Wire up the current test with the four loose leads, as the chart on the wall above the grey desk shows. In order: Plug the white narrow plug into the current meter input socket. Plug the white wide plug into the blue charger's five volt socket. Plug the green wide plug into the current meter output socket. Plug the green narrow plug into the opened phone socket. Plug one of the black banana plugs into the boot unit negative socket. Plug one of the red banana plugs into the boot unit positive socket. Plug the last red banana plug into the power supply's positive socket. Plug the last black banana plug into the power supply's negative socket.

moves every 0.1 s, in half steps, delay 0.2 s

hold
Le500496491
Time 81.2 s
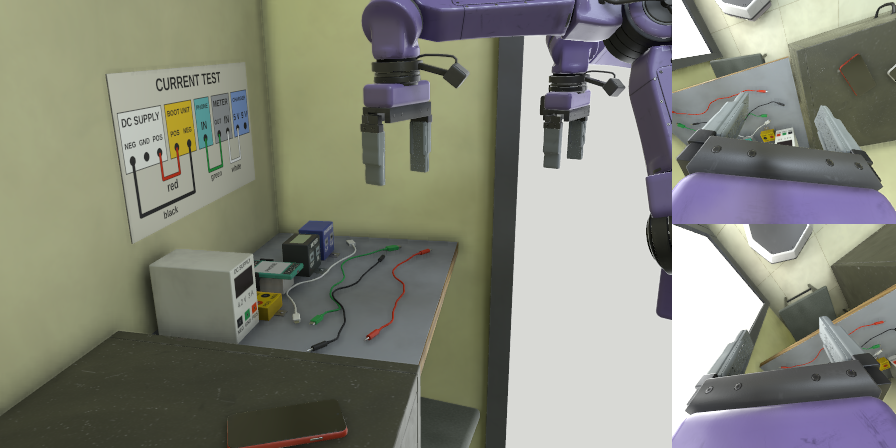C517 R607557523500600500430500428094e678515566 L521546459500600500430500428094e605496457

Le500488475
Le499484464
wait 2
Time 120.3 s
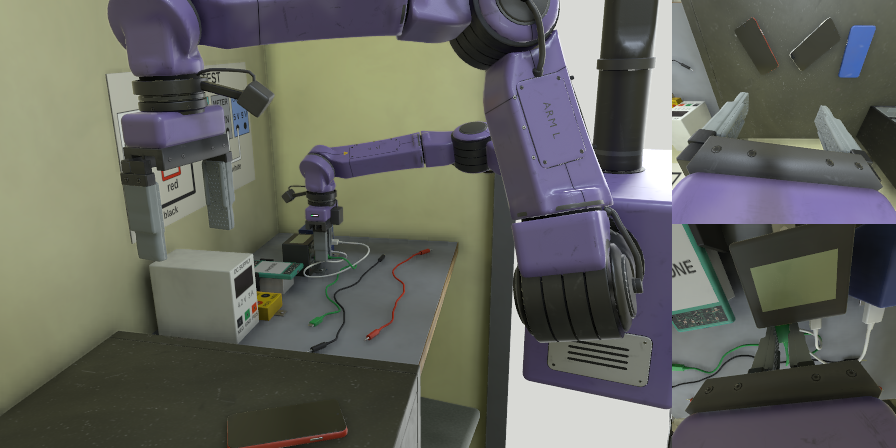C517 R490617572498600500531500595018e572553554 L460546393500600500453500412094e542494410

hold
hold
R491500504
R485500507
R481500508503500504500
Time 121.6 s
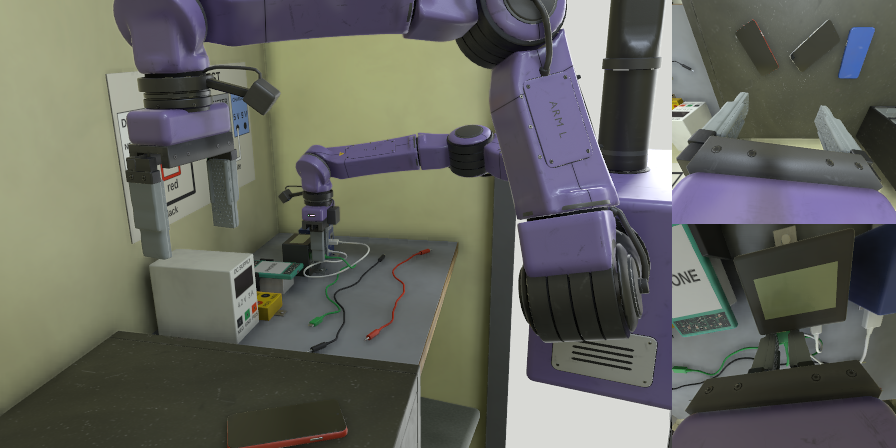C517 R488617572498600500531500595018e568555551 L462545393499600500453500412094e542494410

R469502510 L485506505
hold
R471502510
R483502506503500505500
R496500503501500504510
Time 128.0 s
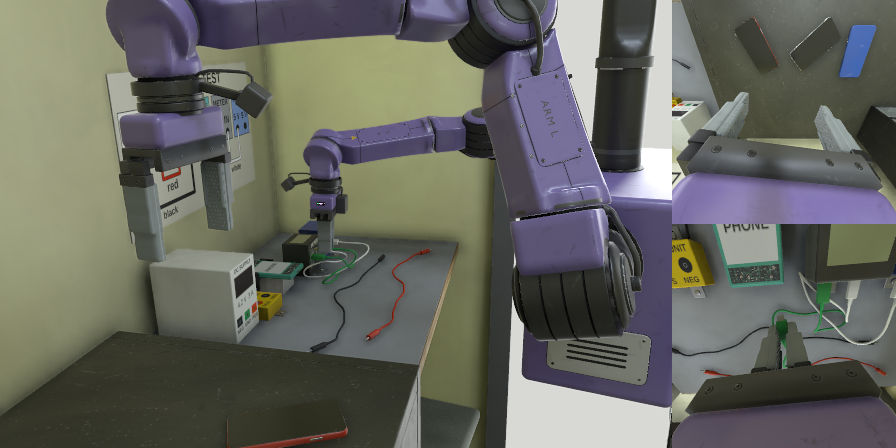C517 R492608558496600500526501597013e578547557 L460546394500600500453500412094e542494410

hold
R502500498500500500500
hold
R500500498
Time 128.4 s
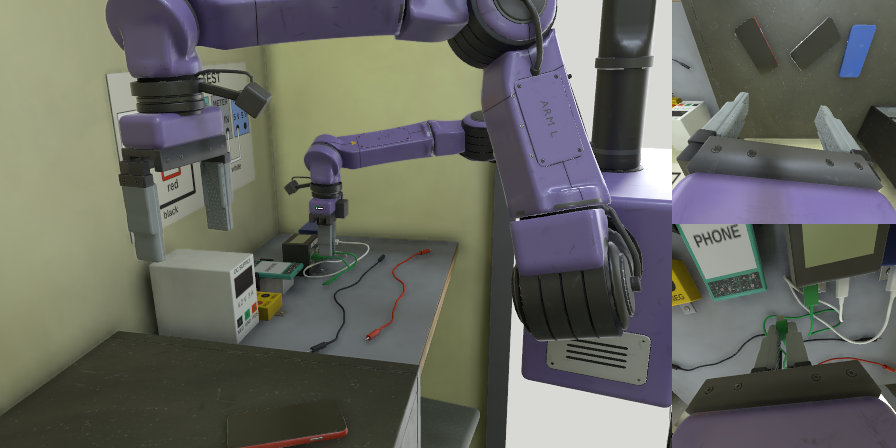C517 R492610559496600502531500595013e578548557 L460546393500600500453500412094e542494410

R494506491e496510499
R490514480
R485522466
R479526457
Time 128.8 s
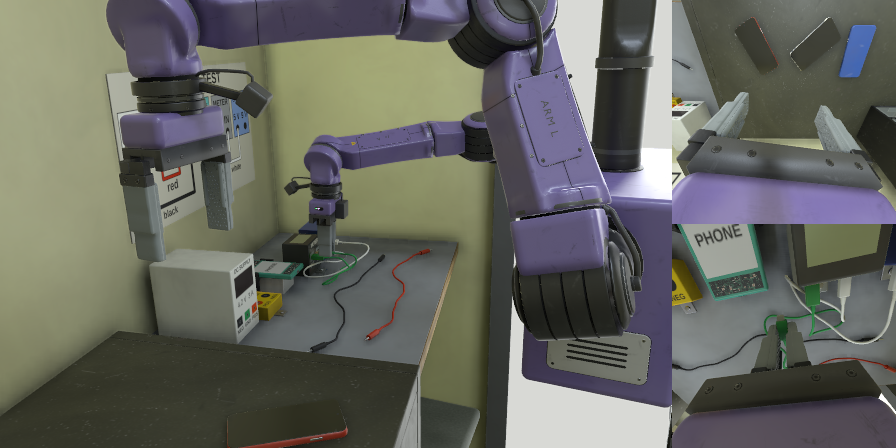C517 R492611558496600501531500595013e577549557 L460546394500600500453500412094e542494410

R477528456
R473526461
R472520475
R472514485
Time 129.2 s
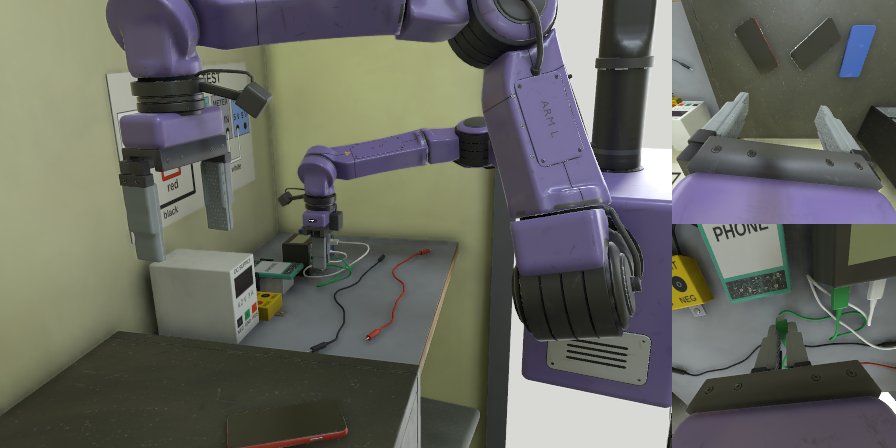C517 R488615551496600502531500595013e573551554 L460546393500600500453500412094e542494410

R475506497
R480502502
R482500504
R487500505
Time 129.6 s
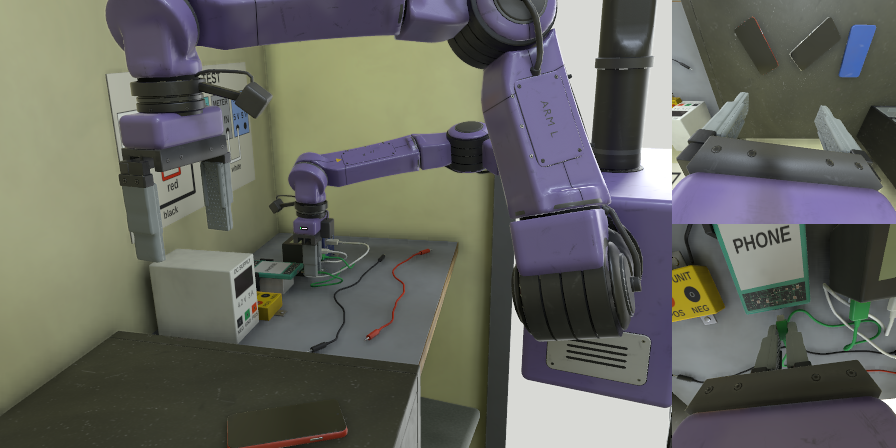C517 R484617549496600501531500595013e569552552 L460546393500600500453500412094e542494410

R488500502
R489500504
R489500504
hold
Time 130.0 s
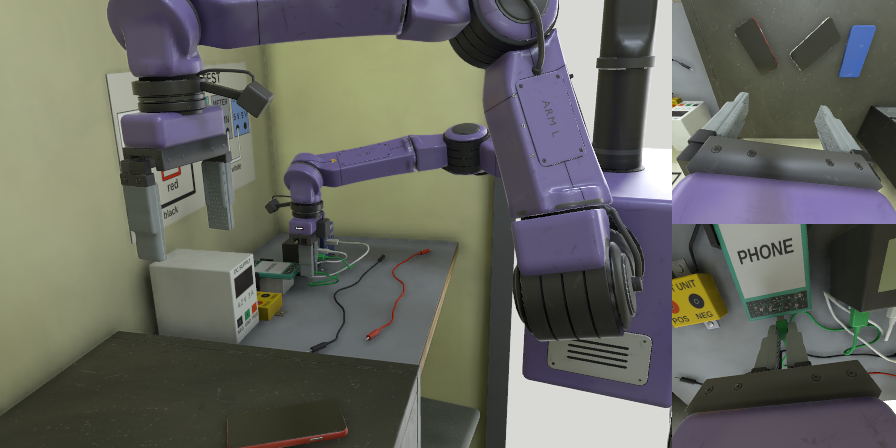C517 R482617549497600501531500595013e566553549 L460546393500600500453500412094e542494410

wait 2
R489500504
R485500505
hold
R485500505501500504500 L494502501
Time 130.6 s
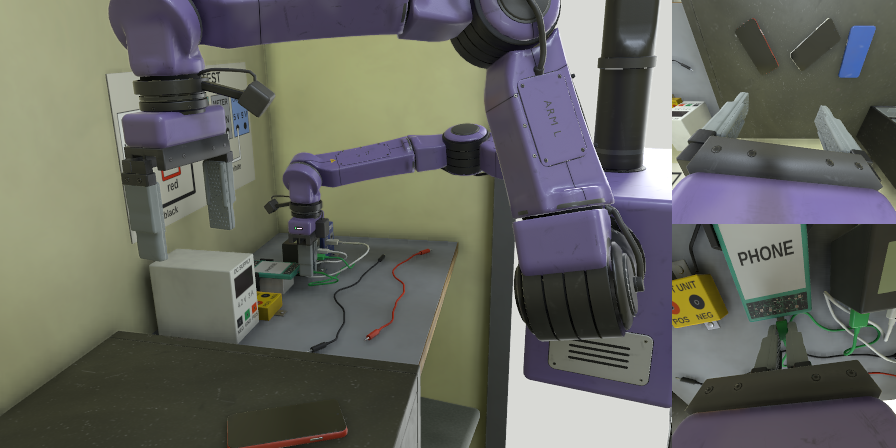C517 R482617549497600501531500595013e566553549 L461546393500600500453500412094e542494410

hold
hold
R481500508
R475500509502498508500
R471500510
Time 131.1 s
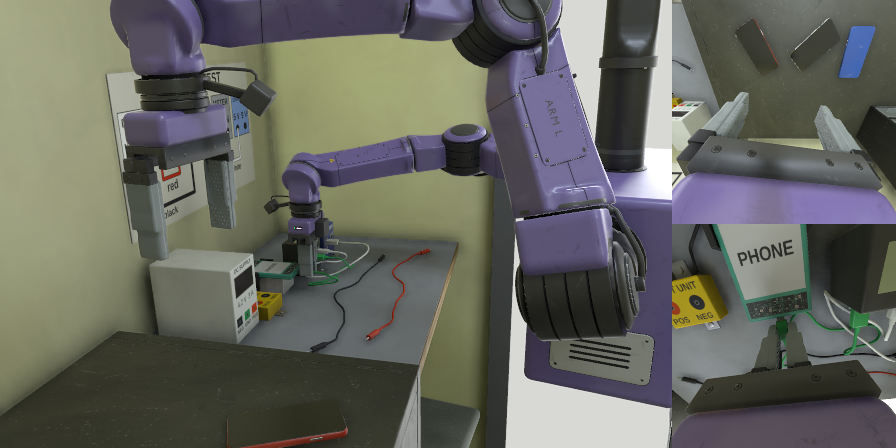C517 R482617549498600500531500595013e565553548 L461546393500600500453500412094e542494410

R468500513504498509500
R464502514
R462502514504500509500
R464502514504500509500
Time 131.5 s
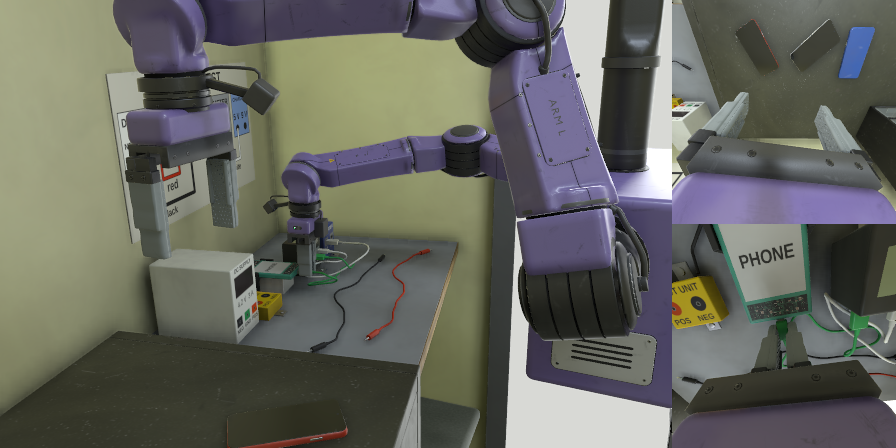C517 R481617550497600500531501595013e564554548 L462545393499600500453500412094e542494410

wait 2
L484508503
hold
R466500511
R464500514 L485506505
hold
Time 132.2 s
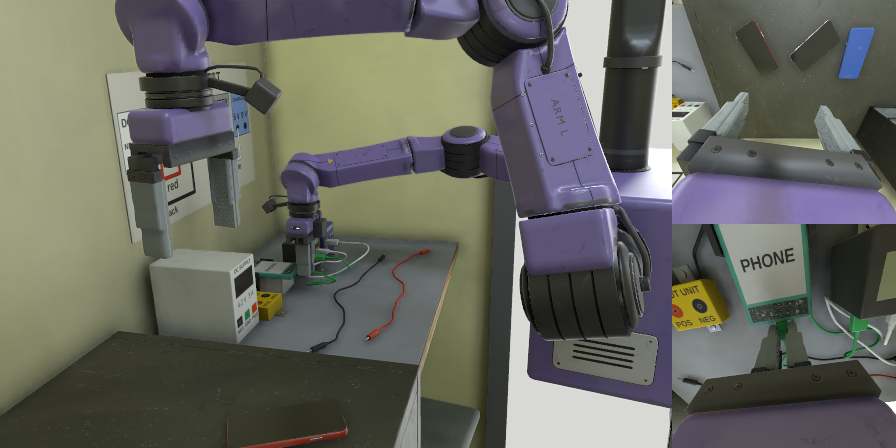C517 R480617550497600500531501595013e563554547 L462545393499600500453500412094e542494410

R479500508503500505500
R496500503503500504510
R500500502500500502509
R500500500
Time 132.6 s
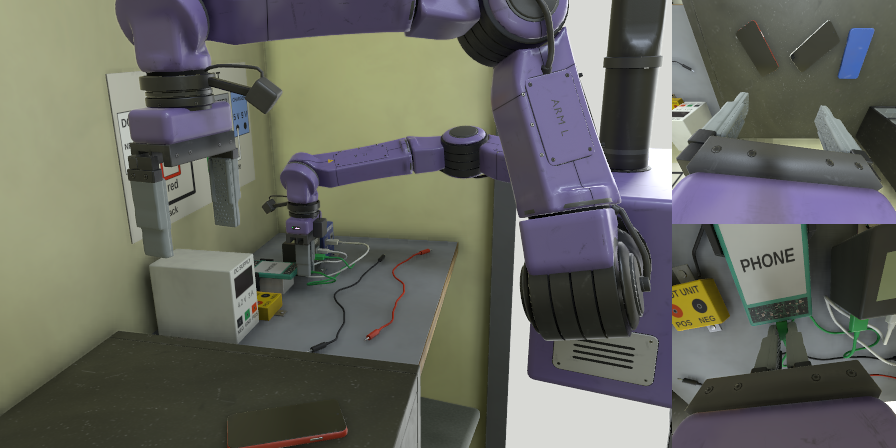C517 R480617550497600501531500595013e563554547 L462545393499600500453500412094e542494410

R506498499 L502500500
R510490500501500504500 L506496501
R516470499501498504500
R520448490502490508500
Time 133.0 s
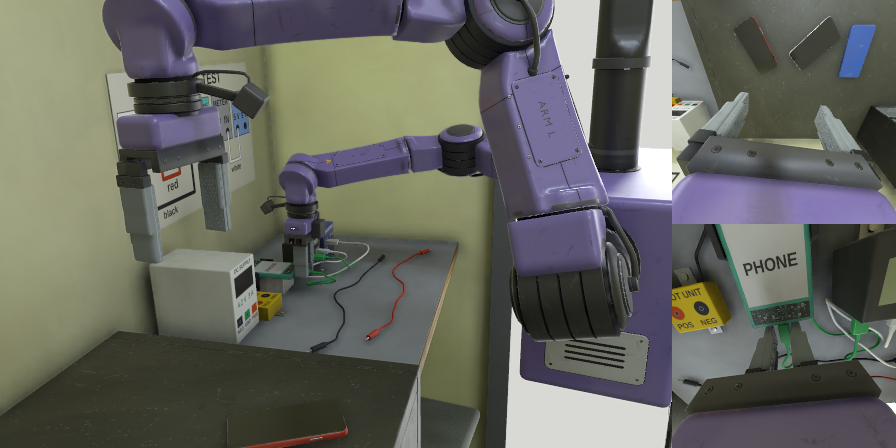C517 R480617550496600501531500595022e566553549 L460546393500600500453500412094e542494410

R517438464504472520500
R512438430507454533503 L500500498
R507456394505440544500 L503498495
R506474372502436549500
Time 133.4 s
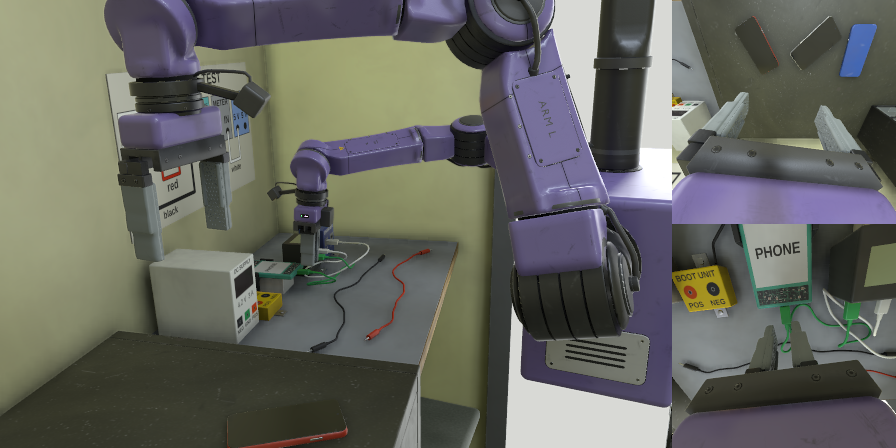C517 R483608545485599502517501599025e574548555 L460546394500600500453500412094e542494410

R506488360496434550500
R507494356490434549500
R508496353483434546500
R510496353481436545500
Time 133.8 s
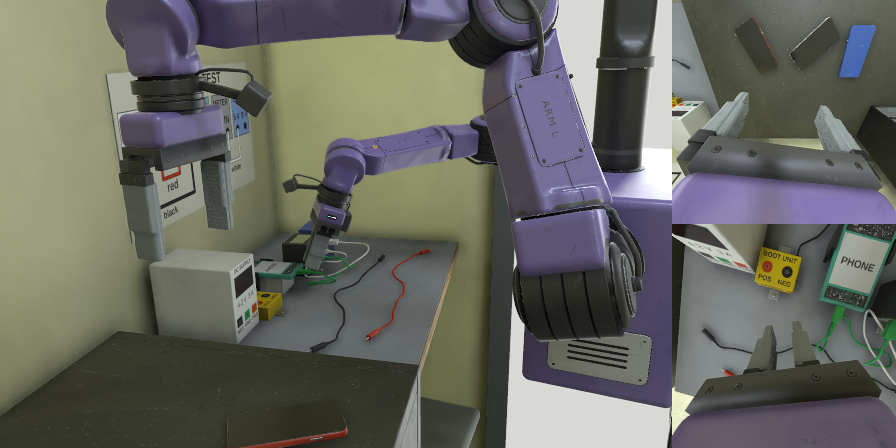C517 R484604521458590490477500597025e584551561 L460546393500600500453500412094e542494410

R513500356481444539500e506556507 L502500500
R514510362484456530500e492552500
R513530385487472517500e478542490
R510552410
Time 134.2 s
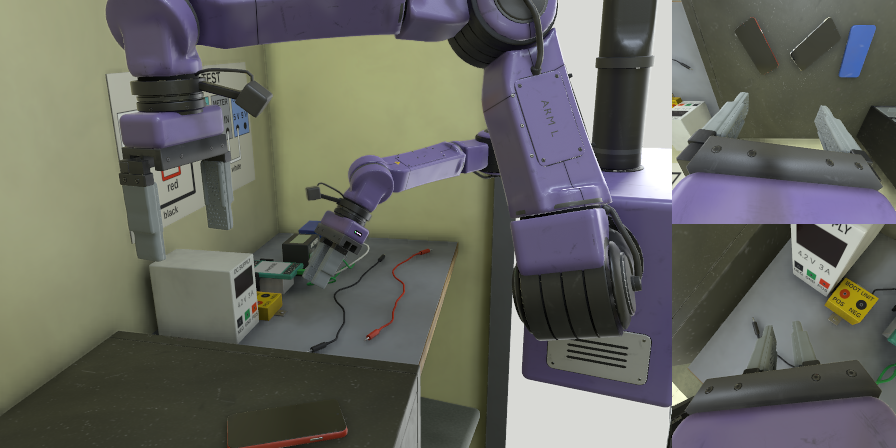C517 R486604496445576465445499584025e586560563 L460546393500600500453500412094e542493410

R507564447
R505564474
R503544493
hold
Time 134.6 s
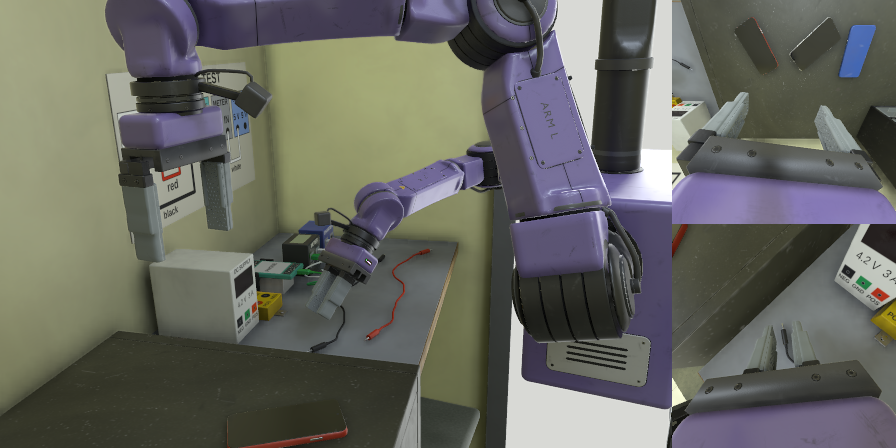C517 R488614484445573459441500580025e582565561 L460546393500600500453500412094e542494410

hold
hold
hold
R500510498
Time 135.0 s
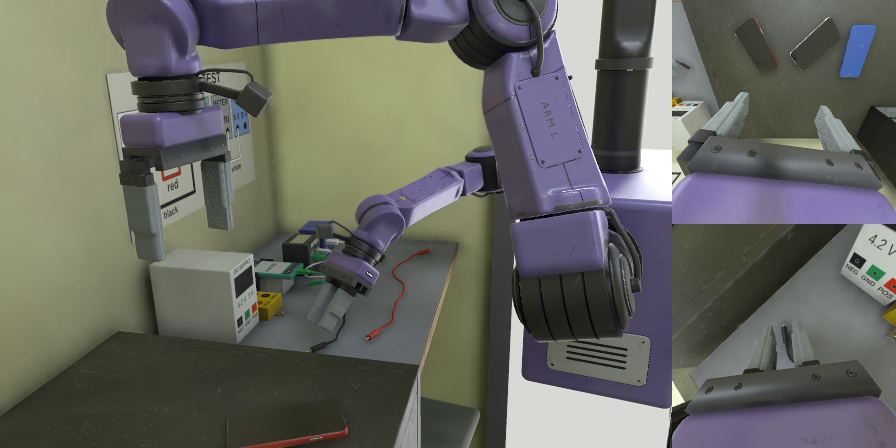C517 R488616484445573459441500580025e582566560 L460546393500600500453500412094e542494410

R497518496500498500500
R497528495500496500500
R497528495
R499528494
